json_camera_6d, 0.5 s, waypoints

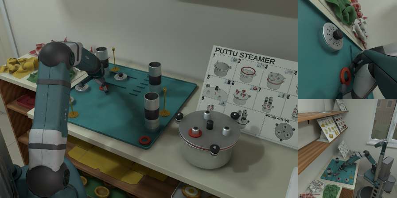R -208 -52 1488, 37 68 63, -34 -53 77, 30, tips 15 16 107, 16 78 107, 6 44 74. Base. Camera 781, -2 -83 -56
{"arm": {"position": [-0.208, -0.052, 1.488], "rotation": [-0.866, 0.499, -0.036, -0.340, -0.534, 0.774], "gripper": 0.030, "thumb": [0.015, 0.016, 0.107], "index": [0.016, 0.078, 0.107], "middle": [0.006, 0.044, 0.074]}, "base": [0.000, 0.000, 0.000]}

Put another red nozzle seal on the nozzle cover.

{"arm": {"position": [-0.208, -0.051, 1.488], "rotation": [-0.866, 0.499, -0.035, -0.340, -0.535, 0.774], "gripper": 0.023, "thumb": [0.016, 0.020, 0.106], "index": [0.017, 0.072, 0.107], "middle": [0.006, 0.044, 0.072]}, "base": [0.000, 0.000, 0.000]}
